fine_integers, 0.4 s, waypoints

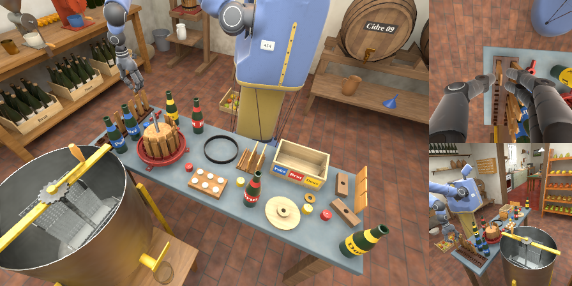R 305 -745 158, 1 3 -100, 27 96 3, 19, tips 0 -21 177, 15 20 178, -15 20 178. Base. Camera 1216 -144 824, -65 -10 -75, -17 99 1
30497,-74481,15834,4259,31075,490,1883,0,-2140,17686,1517,1994,17802,-1517,1991,17815,0,0,0

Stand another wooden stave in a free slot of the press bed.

30497,-74481,14634,4175,31061,531,1940,0,-2184,17681,1517,1963,17803,-1517,1922,17815,11,17,8
